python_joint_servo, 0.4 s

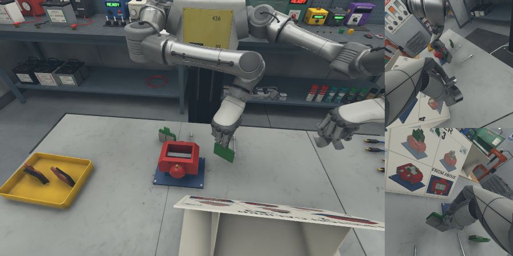R joints 93 13 -73 71 -125 100 -77, 640 117 1004, 0 0 -100, 85 -52 0, 0, tips 17 42 134, 18 56 135, 7 49 68, -11 46 60. L joints 53 65 -22 83 109 -99 -57, 638 406 1070, 0 0 -100, -5 100 0, 2, tips 18 -38 122, 20 -64 124, 7 -48 68, -11 -46 60. Torso joints 725. Camera 1058 64 1463, -71 -9 -69, -14 99 1
right.servo_j([1.624, 0.226, -1.267, 1.231, -2.174, 1.754, -1.340])
right.gripper.move(0.000)
right.move_thumb(0.017, 0.042, 0.134)
right.move_index(0.018, 0.056, 0.135)
right.move_middle(0.007, 0.049, 0.068)
right.move_ring(-0.011, 0.046, 0.060)
left.servo_j([0.926, 1.132, -0.387, 1.442, 1.910, -1.720, -0.991])
left.gripper.move(0.002)
left.move_thumb(0.018, -0.038, 0.122)
left.move_index(0.020, -0.064, 0.124)
left.move_middle(0.007, -0.048, 0.068)
left.move_ring(-0.011, -0.046, 0.060)
torso.move(0.725)

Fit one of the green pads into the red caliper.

right.servo_j([1.663, 0.344, -1.211, 1.325, -2.148, 1.741, -1.485])
right.move_thumb(0.021, 0.074, 0.118)
right.move_index(0.025, 0.025, 0.118)
right.move_middle(0.007, 0.048, 0.068)
left.servo_j([0.924, 1.132, -0.387, 1.445, 1.910, -1.719, -0.990])
left.gripper.move(0.000)
left.move_thumb(0.022, -0.061, 0.111)
left.move_index(0.023, -0.043, 0.112)
